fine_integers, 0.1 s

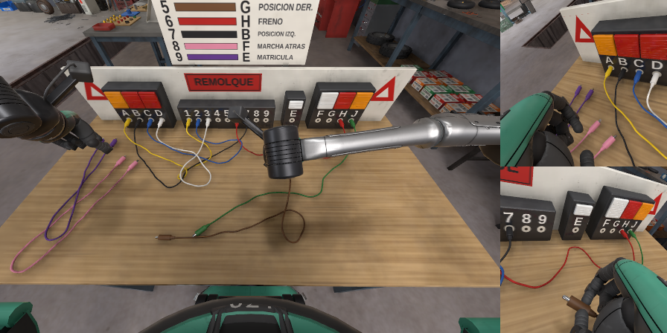R 432 -63 89, 23 20 -95, 77 -64 5, 0, tips 19 35 105, 19 56 107, 6 45 62, -10 43 56, -22 42 51. L 437 355 139, 19 -16 -97, -63 -77 0, 13, tips 17 -27 107, 17 -66 108, 6 -44 74, -10 -40 66, -21 -39 60. Base. Head 0 46. Camera 128 0 452, 61 0 -79, 0 -100 0
43236,-6310,8915,-27355,-12933,-4587,40,1914,3502,10539,1869,5579,10737,636,4505,6238,-1026,4298,5609,-2193,4181,5057,43702,35517,13883,28557,-10221,3580,1276,1723,-2735,10658,1727,-6649,10781,604,-4373,7418,-1010,-3993,6587,-2133,-3944,5950,0,0,0,1,7986

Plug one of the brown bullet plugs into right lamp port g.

46565,-11858,8890,-29516,-9127,-5069,0,2156,5489,9353,2332,3681,9348,637,4509,6231,-1060,4242,5593,-2125,4100,5122,43714,35507,13877,28561,-10223,3575,1317,1692,-2682,10685,1704,-6648,10772,566,-4394,7382,-1015,-3985,6585,-2108,-3946,5953,13,-4,3,5,7982
